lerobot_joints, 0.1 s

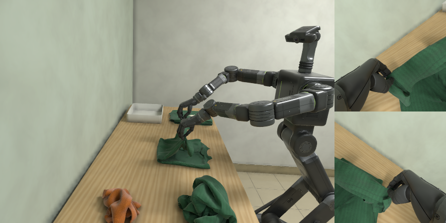R joints 91 39 -107 92 45 -50 78, 602 -167 182, 15 7 -99, 99 -1 15, 0, tips 14 49 120, 18 58 125, 3 56 124, -13 52 121, -28 54 109. L joints 81 27 -96 87 38 -59 79, 600 72 158, 15 -7 -99, -99 1 -15, 0, tips 16 -48 120, 17 -61 125, 4 -57 124, -12 -53 122, -28 -55 109. Torso joints 364. Base. Camera 669 1338 678, 2 -96 -29, -100 -4 5
{"right_j1.pos": 91.3, "right_j2.pos": 39.0, "right_j3.pos": -107.0, "right_j4.pos": 92.4, "right_j5.pos": 45.0, "right_j6.pos": -50.0, "right_j7.pos": 77.6, "right_grip.pos": 0, "right_thumb_x.pos": 13.7, "right_thumb_y.pos": 48.9, "right_thumb_z.pos": 119.9, "right_index_x.pos": 18.2, "right_index_y.pos": 58.3, "right_index_z.pos": 125.0, "right_middle_x.pos": 2.6, "right_middle_y.pos": 56.3, "right_middle_z.pos": 123.8, "right_ring_x.pos": -12.9, "right_ring_y.pos": 52.3, "right_ring_z.pos": 121.4, "right_little_x.pos": -28.0, "right_little_y.pos": 54.5, "right_little_z.pos": 109.5, "left_j1.pos": 80.8, "left_j2.pos": 26.9, "left_j3.pos": -96.1, "left_j4.pos": 87.3, "left_j5.pos": 37.6, "left_j6.pos": -59.0, "left_j7.pos": 78.7, "left_grip.pos": 0, "left_thumb_x.pos": 16.3, "left_thumb_y.pos": -47.6, "left_thumb_z.pos": 120.0, "left_index_x.pos": 17.4, "left_index_y.pos": -60.9, "left_index_z.pos": 125.2, "left_middle_x.pos": 3.7, "left_middle_y.pos": -57.0, "left_middle_z.pos": 124.0, "left_ring_x.pos": -12.4, "left_ring_y.pos": -53.5, "left_ring_z.pos": 122.0, "left_little_x.pos": -27.8, "left_little_y.pos": -55.4, "left_little_z.pos": 109.1, "t1.pos": 364.2, "forward.pos": 0.0, "left.pos": 0.0, "turn_left.pos": 0.0}

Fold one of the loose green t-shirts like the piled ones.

{"right_j1.pos": 92.6, "right_j2.pos": 38.1, "right_j3.pos": -105.9, "right_j4.pos": 90.1, "right_j5.pos": 46.5, "right_j6.pos": -49.6, "right_j7.pos": 75.6, "right_grip.pos": 0, "right_thumb_x.pos": 19.8, "right_thumb_y.pos": 72.4, "right_thumb_z.pos": 105.9, "right_index_x.pos": 19.6, "right_index_y.pos": 38.0, "right_index_z.pos": 116.0, "right_middle_x.pos": 4.4, "right_middle_y.pos": 48.0, "right_middle_z.pos": 120.1, "right_ring_x.pos": -12.9, "right_ring_y.pos": 52.2, "right_ring_z.pos": 121.4, "right_little_x.pos": -27.9, "right_little_y.pos": 54.4, "right_little_z.pos": 109.5, "left_j1.pos": 81.9, "left_j2.pos": 26.5, "left_j3.pos": -95.3, "left_j4.pos": 85.5, "left_j5.pos": 38.0, "left_j6.pos": -58.4, "left_j7.pos": 77.2, "left_grip.pos": 0, "left_thumb_x.pos": 19.8, "left_thumb_y.pos": -70.7, "left_thumb_z.pos": 106.7, "left_index_x.pos": 19.6, "left_index_y.pos": -38.9, "left_index_z.pos": 116.2, "left_middle_x.pos": 4.4, "left_middle_y.pos": -48.6, "left_middle_z.pos": 120.0, "left_ring_x.pos": -12.4, "left_ring_y.pos": -54.0, "left_ring_z.pos": 122.0, "left_little_x.pos": -27.8, "left_little_y.pos": -56.0, "left_little_z.pos": 109.2, "t1.pos": 364.2, "forward.pos": 0.1, "left.pos": -0.3, "turn_left.pos": 0.0}
